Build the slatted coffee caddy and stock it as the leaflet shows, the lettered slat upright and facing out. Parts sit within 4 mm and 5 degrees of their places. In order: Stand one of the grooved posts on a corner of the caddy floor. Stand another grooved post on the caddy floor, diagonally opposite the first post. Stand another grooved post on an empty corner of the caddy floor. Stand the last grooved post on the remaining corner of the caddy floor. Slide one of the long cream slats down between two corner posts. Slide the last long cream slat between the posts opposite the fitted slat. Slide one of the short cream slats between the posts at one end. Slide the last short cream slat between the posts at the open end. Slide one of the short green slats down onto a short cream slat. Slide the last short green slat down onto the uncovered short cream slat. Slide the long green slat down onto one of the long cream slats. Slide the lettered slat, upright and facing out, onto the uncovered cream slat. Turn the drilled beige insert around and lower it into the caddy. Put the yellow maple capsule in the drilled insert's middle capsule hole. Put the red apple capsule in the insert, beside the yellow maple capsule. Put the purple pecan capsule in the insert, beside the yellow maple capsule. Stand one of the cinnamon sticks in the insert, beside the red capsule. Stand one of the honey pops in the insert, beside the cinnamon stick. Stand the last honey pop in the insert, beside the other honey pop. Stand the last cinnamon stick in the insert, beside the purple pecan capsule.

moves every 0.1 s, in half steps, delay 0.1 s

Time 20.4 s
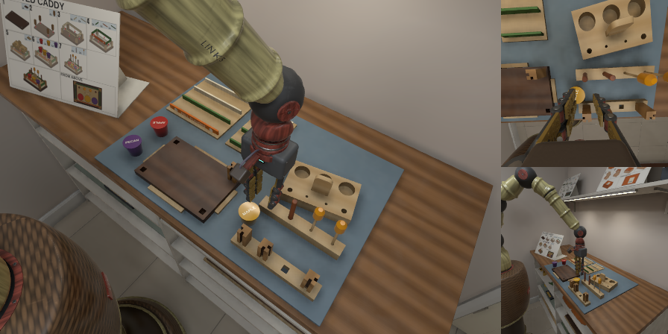C552 R514646334499600501581501441035e446500304

R564498395
R562496395497500500503
R560496399
R554500410
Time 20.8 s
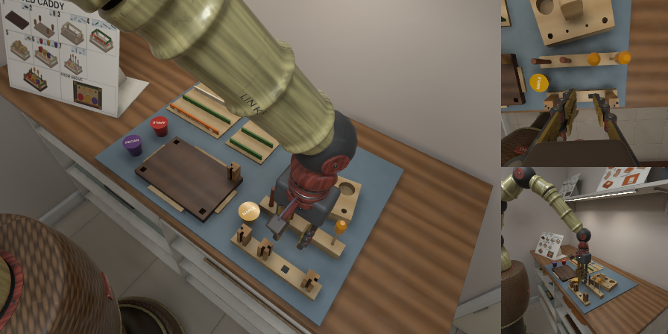C552 R528646311499600501581501441035e453502294

R543508427
R528512451
R514514474
R505508490
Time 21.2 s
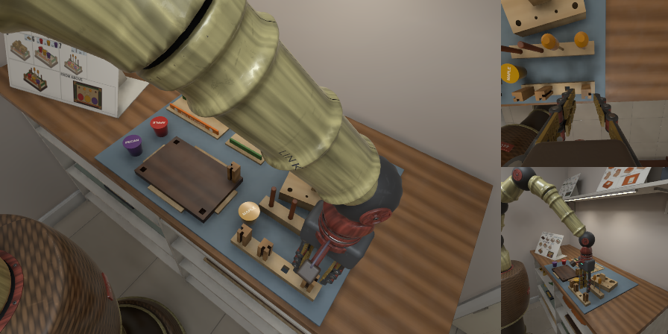C552 R536648297499600501581502441038e460506287

R500502500
hold
hold
hold
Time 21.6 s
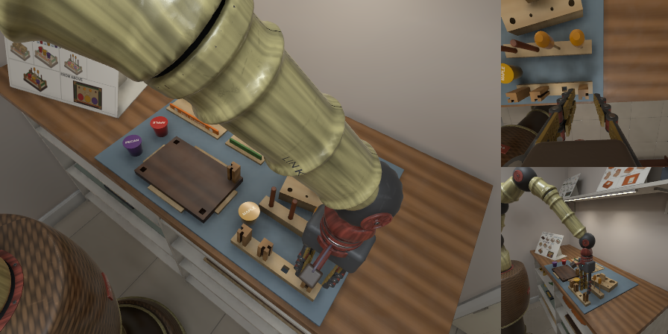C552 R537649297499600500581501441038e461507287

hold
hold
R496496504
hold
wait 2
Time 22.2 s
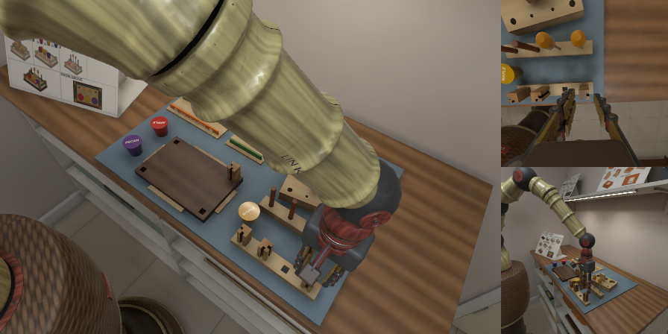C552 R536649297499600500581500441038e461507287

R496508501
R496520501
R497536503
R499542501
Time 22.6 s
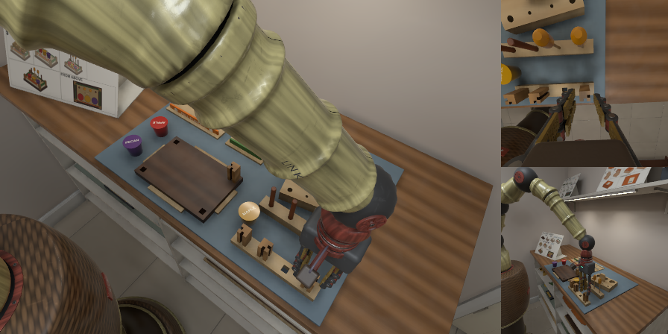C552 R536653297499600500581501441038e462508287

R497540500
R497526500500500497474
R497508500
hold
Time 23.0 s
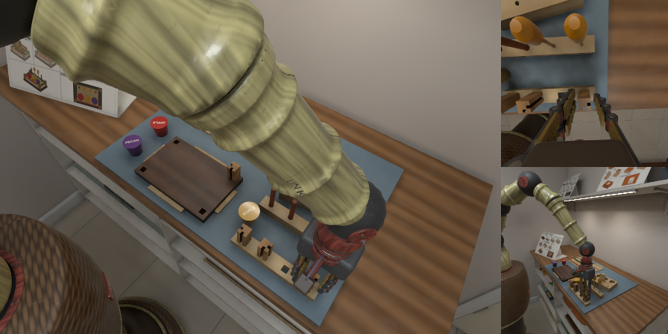C552 R536661298500600500581500441038e466513288

R497496500500500500500
hold
hold
hold
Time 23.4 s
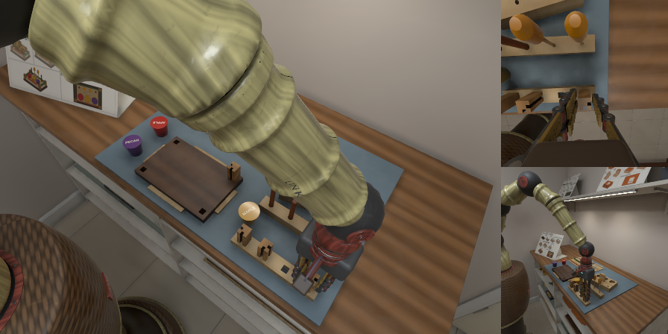C552 R536661297500600500581500441027e466513288

hold
hold
hold
hold
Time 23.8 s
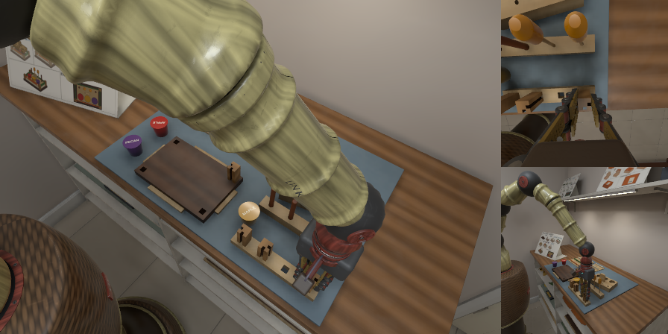C552 R536661297500600500581500441023e466513288

R497488500
R497476500
R496450501
R493428504500498500500
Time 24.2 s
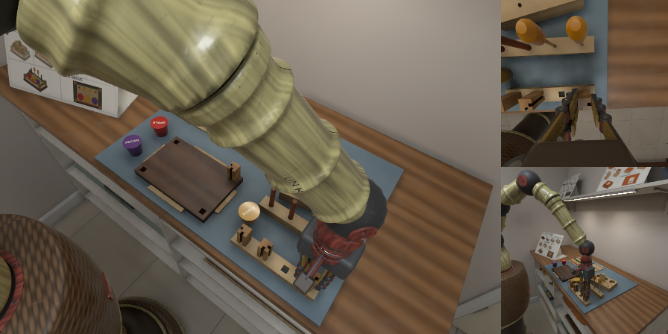C552 R536658297500600500581500441023e465512288

R481416512500492500500
R465422523500486500500
R439446543499476501500
R417470560500464503500
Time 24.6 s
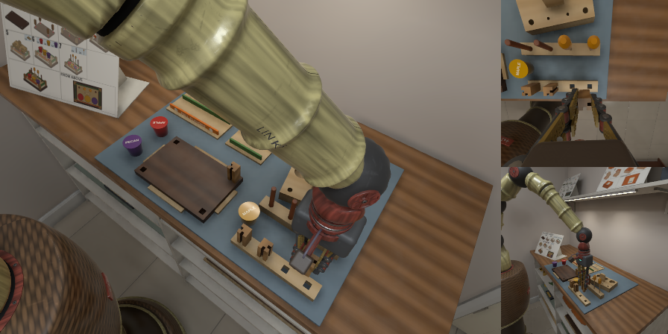C552 R531641301501600500585499447023e455502288

R402488571500458503500
R394496573501454501500
R391500576501452501500
R391498576501452501500
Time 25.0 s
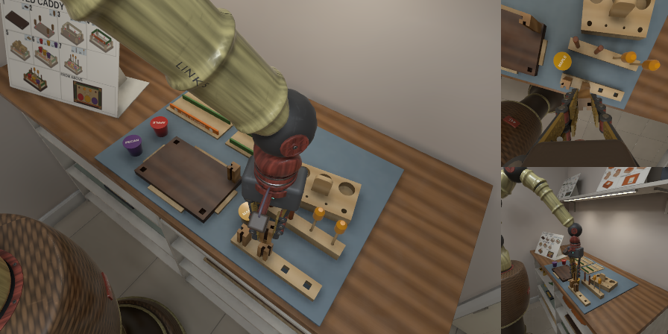C552 R510639316500600499597499477023e442495293

R391498576501452501500
R391498576501452501500
R391500576501454504500
R392500574503454503500
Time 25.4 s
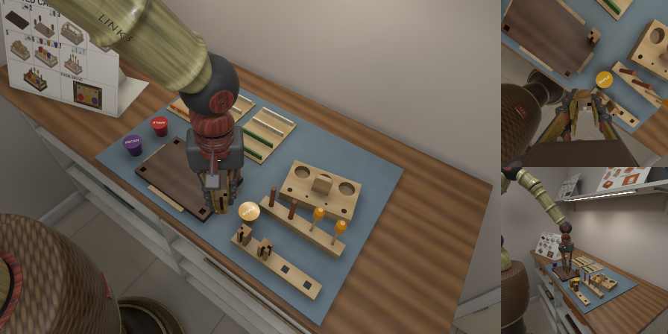C552 R487639333501600499599499512023e428491298

R392498574503452503500
R391498573503452503500
R391500573503452503500
R392508574503452503500
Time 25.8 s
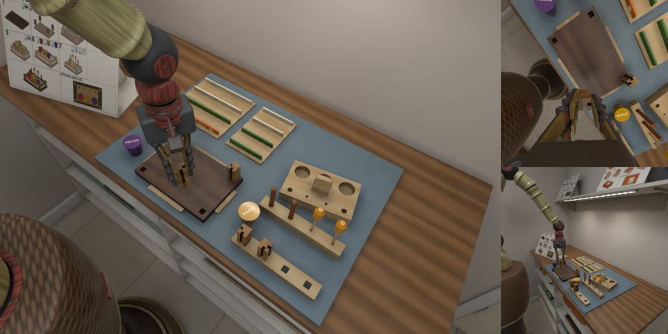C552 R464640349501600499589500546023e417489303

R393524576503454503500
R395540572501456504500e489516566
R411552560501460504500
R431552548503468503500
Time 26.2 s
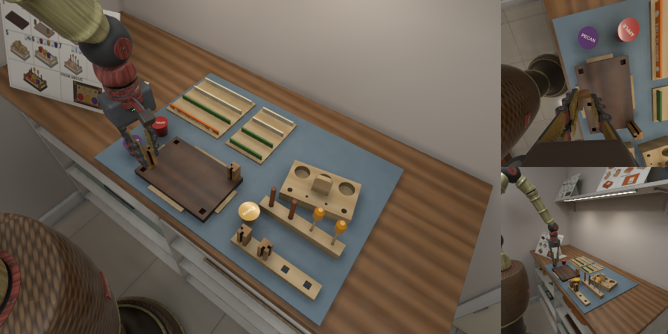C552 R442646365501600498569501573023e411490312

R456540529504480502500
R478518511
R492506499501498501500
R497502497
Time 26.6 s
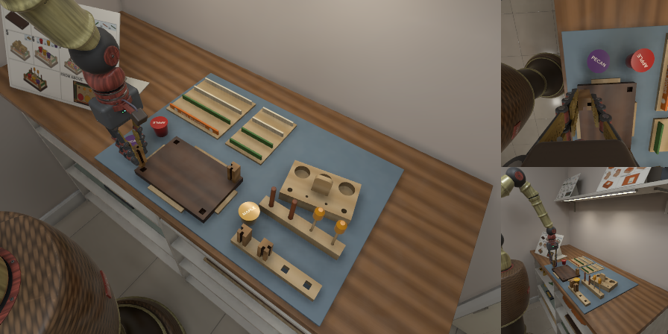C552 R434653371500600500559500580023e410494321

hold
hold
R499498499
hold
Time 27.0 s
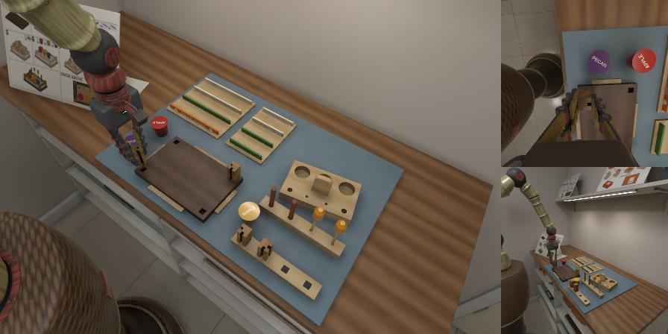C552 R434654371500600499559501581023e411495322

hold
hold
R502498496
R502498493
hold
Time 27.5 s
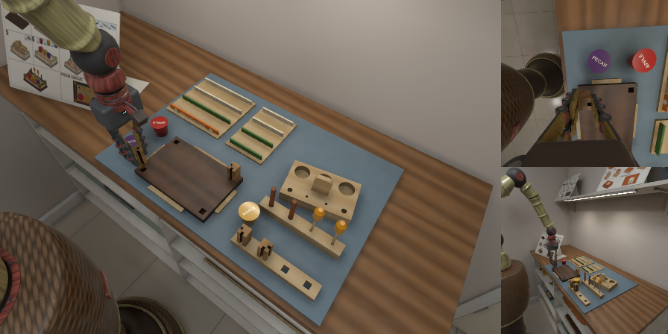C552 R434654371500600499559501581023e411495322

hold
hold
R500502497
R502508496503498500500
R502510496
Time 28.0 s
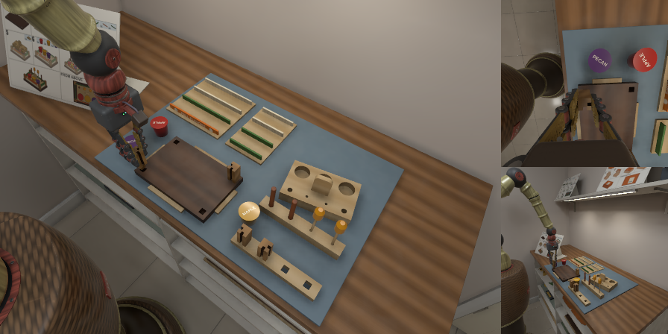C552 R434654371500600499559501581023e411495322

R499506496
R500508497
R499512499
R499514499
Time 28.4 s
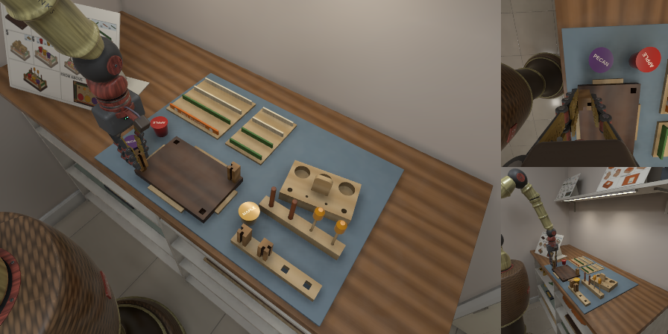C552 R434657370500600500559500581023e412496323

R500510497
R500506497
hold
hold
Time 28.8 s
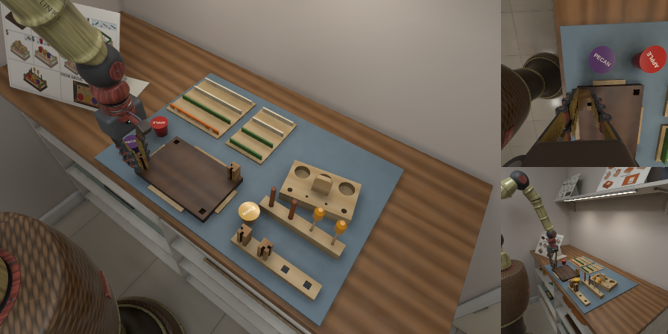C552 R434660371500600500559500581023e413498325

R499498496500500500512
hold
hold
hold
